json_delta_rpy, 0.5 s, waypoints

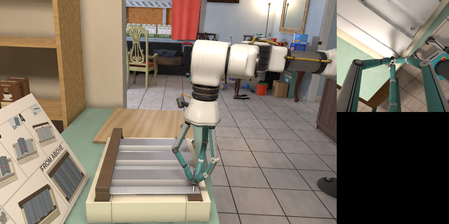R 564 235 109, 3 0 -100, -95 -33 -3, 8, tips 0 -12 199, 9 5 198, -8 4 198. Base. Camera 517 854 483, 18 -93 -32, -98 -21 4

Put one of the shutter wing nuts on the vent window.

{"arm": {"position": {"x": 0.4, "y": -0.4, "z": -24.5}, "rotation": {"roll": 0.1, "pitch": -0.3, "yaw": -0.4}, "grip": 0.00, "thumb": {"thumb_x": 0.0, "thumb_y": 10.2, "thumb_z": -3.3}, "index": {"index_x": -10.4, "index_y": -8.7, "index_z": -4.9}, "middle": {"middle_x": 8.2, "middle_y": -6.8, "middle_z": -4.0}}, "base": {"forward": 0.0, "left": -0.2, "turn_left": 0.0}}
